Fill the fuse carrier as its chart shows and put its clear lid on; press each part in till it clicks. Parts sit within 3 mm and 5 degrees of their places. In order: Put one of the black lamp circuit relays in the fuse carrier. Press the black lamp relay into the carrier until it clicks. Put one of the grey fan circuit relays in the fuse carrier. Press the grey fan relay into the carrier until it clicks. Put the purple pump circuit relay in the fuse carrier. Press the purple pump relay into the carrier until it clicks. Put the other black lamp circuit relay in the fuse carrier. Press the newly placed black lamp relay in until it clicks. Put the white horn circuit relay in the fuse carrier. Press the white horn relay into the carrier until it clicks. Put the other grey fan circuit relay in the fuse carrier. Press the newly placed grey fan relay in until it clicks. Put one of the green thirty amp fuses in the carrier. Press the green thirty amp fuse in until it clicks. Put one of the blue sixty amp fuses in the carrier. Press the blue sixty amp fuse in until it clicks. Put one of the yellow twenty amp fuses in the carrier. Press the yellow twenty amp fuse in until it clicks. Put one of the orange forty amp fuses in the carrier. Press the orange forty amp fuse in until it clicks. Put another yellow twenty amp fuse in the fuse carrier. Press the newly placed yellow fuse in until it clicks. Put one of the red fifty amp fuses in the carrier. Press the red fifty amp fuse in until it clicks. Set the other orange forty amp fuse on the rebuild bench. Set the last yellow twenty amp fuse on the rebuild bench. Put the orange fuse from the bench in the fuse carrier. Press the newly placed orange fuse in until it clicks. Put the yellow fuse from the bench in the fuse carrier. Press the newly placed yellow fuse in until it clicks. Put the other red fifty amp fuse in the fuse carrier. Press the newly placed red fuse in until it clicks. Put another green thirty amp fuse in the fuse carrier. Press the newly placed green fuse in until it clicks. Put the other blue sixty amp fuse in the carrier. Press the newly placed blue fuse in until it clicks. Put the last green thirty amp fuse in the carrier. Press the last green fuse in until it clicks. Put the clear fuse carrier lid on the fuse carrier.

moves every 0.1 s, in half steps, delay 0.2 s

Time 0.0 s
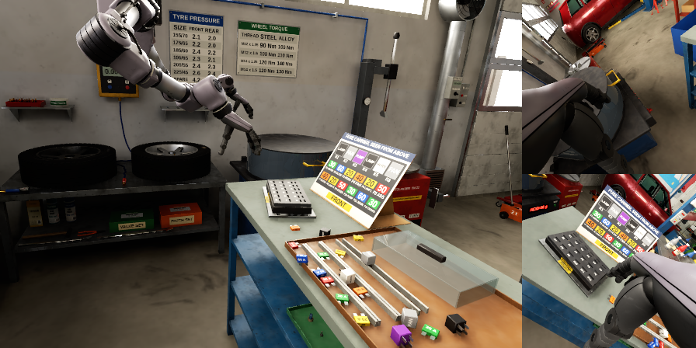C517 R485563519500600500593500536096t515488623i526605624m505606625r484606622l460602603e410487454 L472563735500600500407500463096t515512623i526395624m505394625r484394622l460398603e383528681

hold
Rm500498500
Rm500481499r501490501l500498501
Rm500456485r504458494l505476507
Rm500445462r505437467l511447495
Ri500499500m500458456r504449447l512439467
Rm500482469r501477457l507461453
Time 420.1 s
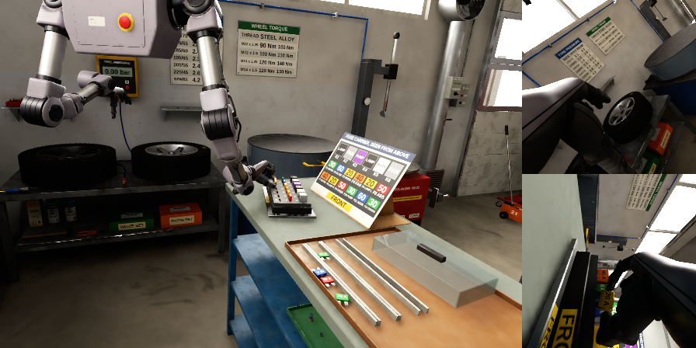C517 R521608579588543517498467594022t514520609i523568609m505544564r488543557l472540551e472536492 L341548629499588548477546414096t515512623i526395624m505394625r484394622l460398603e332537508

R503484504m500499505r500500504
R501478504i500504502l500499503
R500478502i500499501
R503486490i499496500m500500501
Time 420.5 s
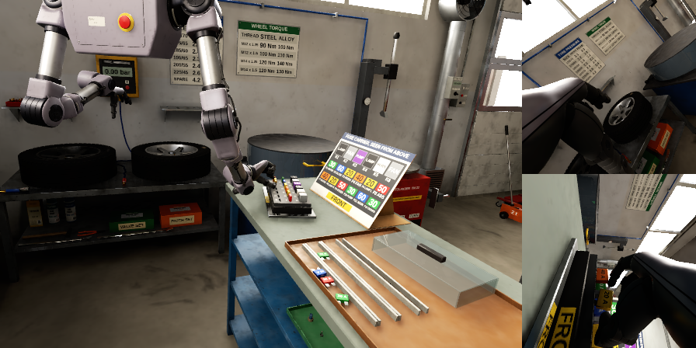C517 R521607579589543517498467594026t515520608i524576609m505544573r489540564l473538558e473536491 L342548629499588548477546414096t515512623i526395624m505394625r484394622l460398603e332537508

R508492475
R512498468
R510502470i500499500
R506506483
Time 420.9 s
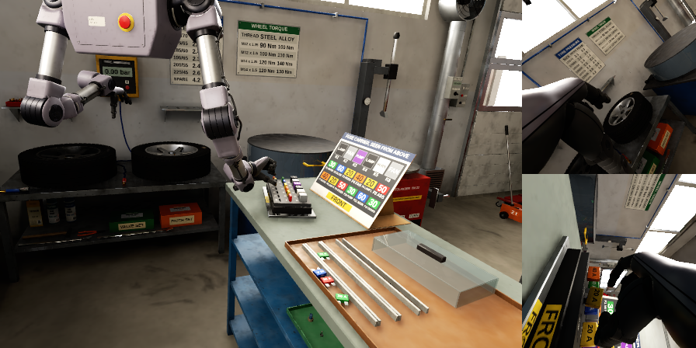C517 R522603578588544516499467594024t515520608i523574609m505543574r489540566l473538559e473535488 L341548629499588548477546414096t515512623i526395624m505394625r484394622l460398603e332537508

R501512492
R500514498
R498514500
R498512500
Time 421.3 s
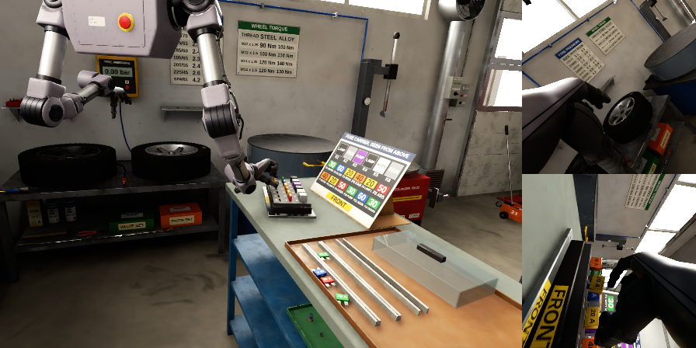C517 R523605573589543517498467594024t515520608i523573609m505543574r489540566l473538559e474533486 L342548629499588548477546414096t515512623i526395624m505394625r484394622l460398603e332537508

R496516501
R494518501
R494520499
R495520495i500498501
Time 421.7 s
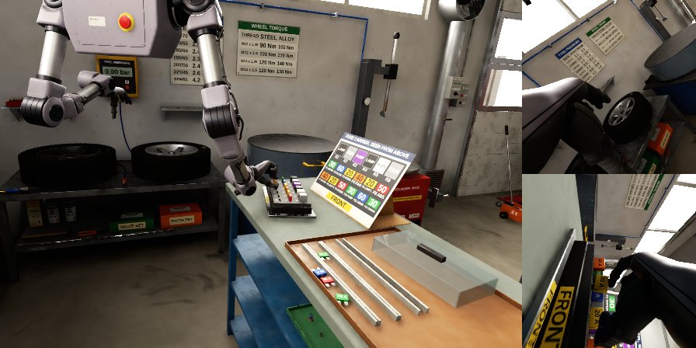C517 R523606574589543517498466594024t515520608i523574609m505543574r489540566l473538559e474534487 L342548629499588548477546415096t515512623i526395624m505394625r484394622l460398603e332537508

R497514490i500497501
R496512488i500496501
R495512493
hold
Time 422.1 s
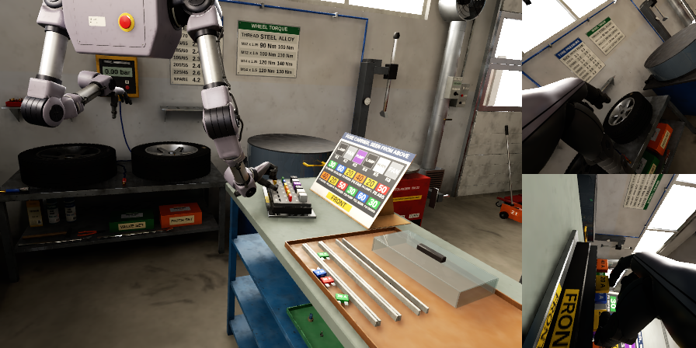C517 R523607574589543517499465594025t515520608i523575610m505543574r489540566l473538559e474535489 L342548629499588548477546415096t515512623i526395624m505394625r484394622l460398603e332537508

Ri499494499
Ri499494499
Ri499493499
hold
R497502494t500496500i500498499
R501482494t500492504i500503504
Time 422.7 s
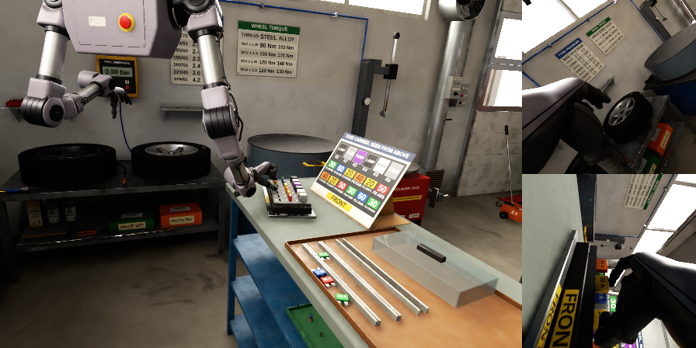C517 R523607574589543517499465594025t515520608i523574610m505543574r489540566l473538559e474535489 L342548629499588548477546415096t515512623i526395624m505394625r484394622l460398603e332537508

R503462493496498499500t500489509i500507509
R504446499t500489513i501513514
R506448489503506504500t500490512i501514511
R513458464512520510500t500492507i501508505
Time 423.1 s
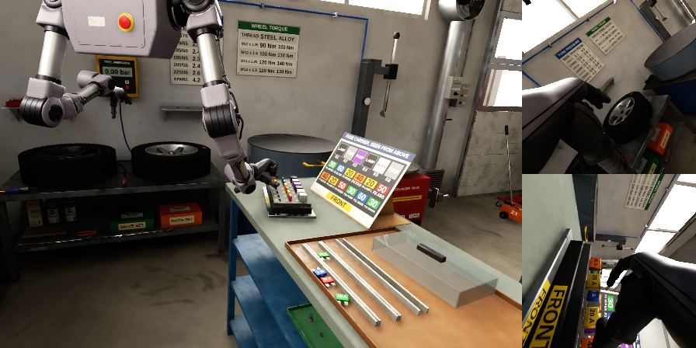C517 R523602573588543517498467594036t515511615i524580617m505543574r489540566l473538559e475533485 L341548629499588548477546414096t515512623i526395624m505394625r484394622l460398603e332537508

R521468434517534520500i500506502
R528472415520546525500
R534476402520554529500t500498500
R537484394521558531500
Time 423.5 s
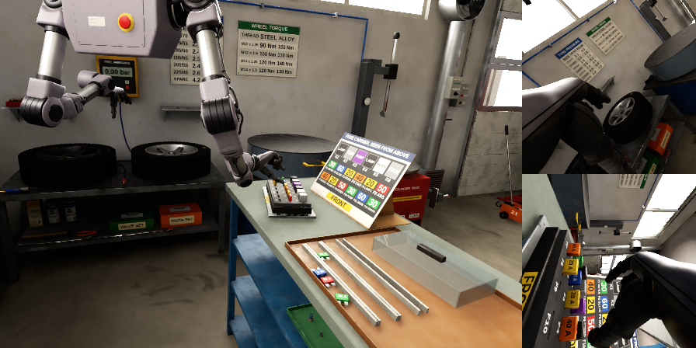C517 R527594564585552506517460590052t515501624i525593626m505543574r489540566l473538559e475529477 L341548629499588548477546415096t515512623i526395624m505394625r484394622l460398603e332537508

R540492385519562534500
R541502381515564534500
R541512381511564535500
R540518383509564533500
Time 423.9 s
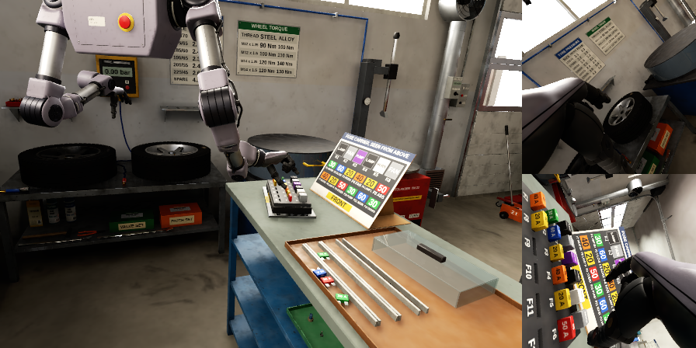C517 R534592541568571483560459569054t515500624i525594626m505543574r489540566l473538559e475522467 L341548629499588548477546414096t515512623i526395624m505394625r484394622l460398603e332537508

R536522386507564531500
R533526390503562532500
R531528392500560530500
R528526401498558529500
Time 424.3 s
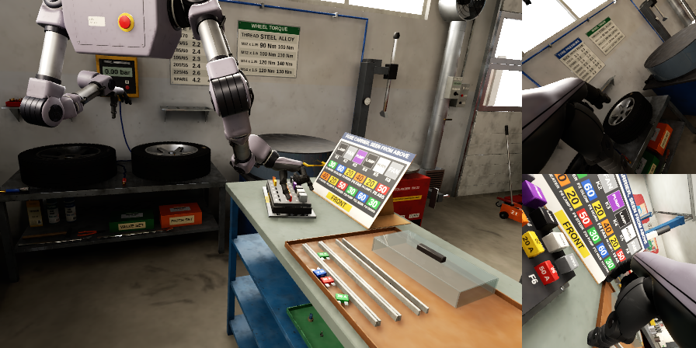C517 R540597517537586465591474532054t515500624i525594626m505543574r489540566l473538559e483514462 L341548629499588548477546414096t515512623i526395624m505394625r484394622l460398603e332537508

R526526401496560527500
R524522403496560525500
R522518404493560523500
R519512406493560521500
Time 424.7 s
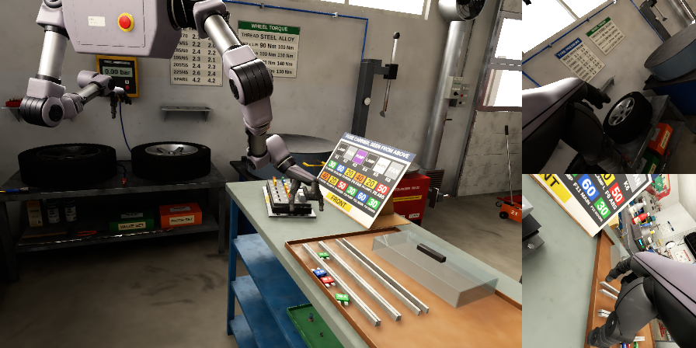C517 R544603496503590456600494493054t515500624i525594626m505543574r489540566l473538559e496506462 L342548629499588548477546414096t515512623i526395624m505394625r484394622l460398603e332537508

R516510405493562519500
R514506401494564517500
R510504400496568517500
R507502396500570512500
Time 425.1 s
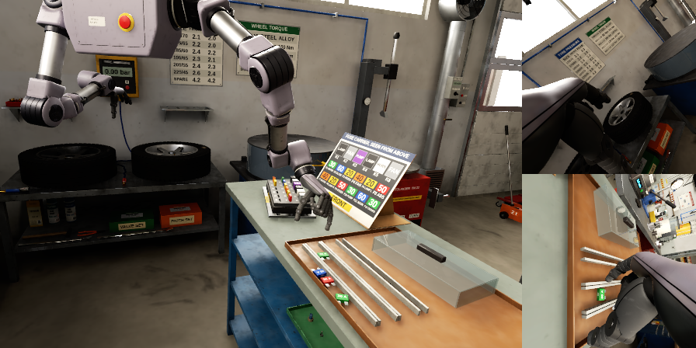C517 R546605477472586458588506453054t515500624i525594626m505543574r489540566l473538559e508498465 L342548629499588548477546414096t515512623i526395624m505394625r484394622l460398603e332537508

R503500398503570508500
R501498407507568503500
R500498417508562501500
R500498427508552497500
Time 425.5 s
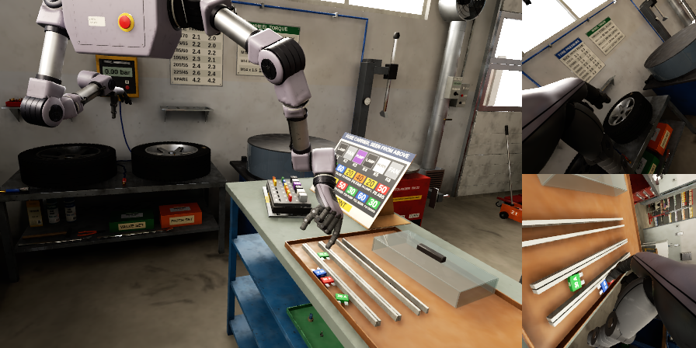C517 R545606457449583479555514418054t515500624i525594626m505543574r489540566l473538559e514492468 L342548629499588548477546414096t515512623i526395624m505394625r484394622l460398603e332537508

R498498448505536495500
R498500474502518498500
hold
R500500502500500500500
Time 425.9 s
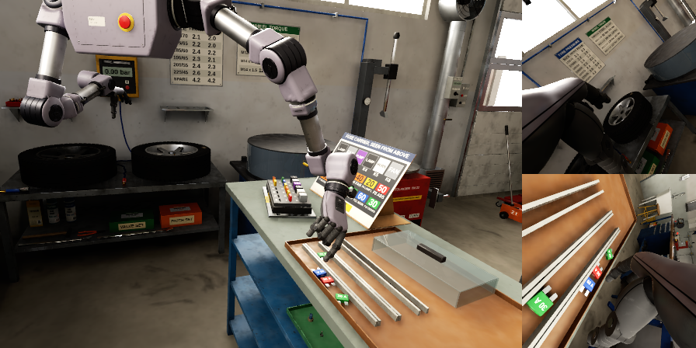C517 R545606445447585501527518405054t515500624i525594626m505543574r489540566l473538559e515492469 L341548629499588548477546414096t515512623i526395624m505394625r484394622l460398603e332537508

hold
hold
R502524498
R499546496
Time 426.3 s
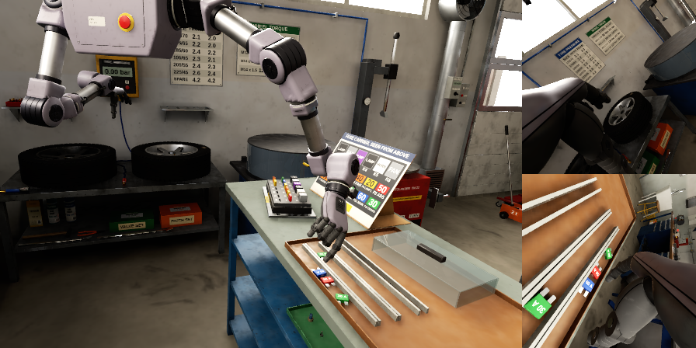C517 R545606445447585501526518405054t515500624i525594626m505543574r489540566l473538559e515492469 L342548629499588548477546414096t515512623i526395624m505394625r484394622l460398603e332537508

R494552499
R498538498
R502524500
R500516500
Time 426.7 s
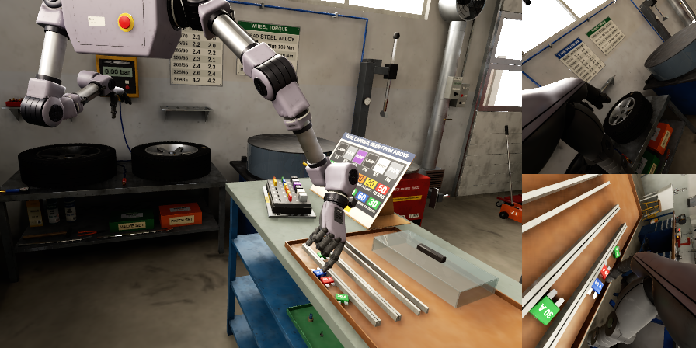C517 R545613445446584501526518405054t515500624i525594626m505543574r489540566l473538559e510502472 L341548629499588548477546414096t515512623i526395624m505394625r484394622l460398603e332537508

R497512505
R497508508
R494504517
R491502522
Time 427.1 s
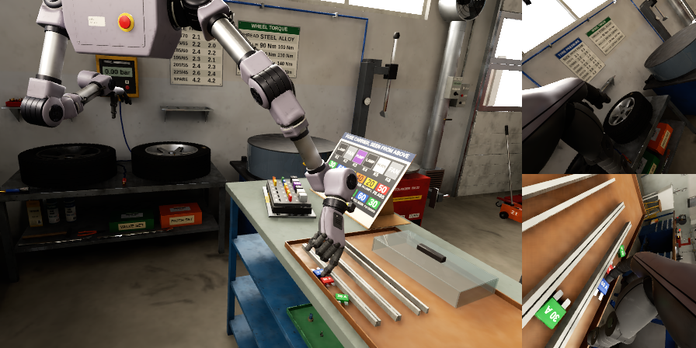C517 R544617445447585501526518405054t515500624i525594626m505543574r489540566l473538559e508508476 L342548629499588548477546414096t515512623i526395624m505394625r484394622l460398603e332537508

R489500524
R491498522
R496488513
R498474502
